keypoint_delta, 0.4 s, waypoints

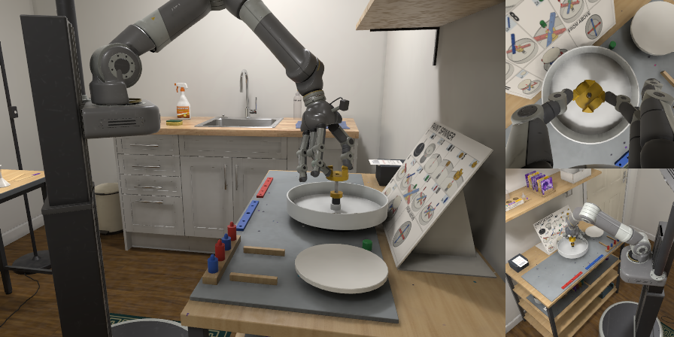R 219 252 986, 27 90 -33, -83 5 -56, 54, tips 0 -42 176, 30 102 174, 0 36 178, -30 95 176. Base. Camera 416, 0 25 97, 100 2 0

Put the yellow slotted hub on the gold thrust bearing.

R499504501489501491513500507t500510498i500505497m500487497r500500500 B500500500
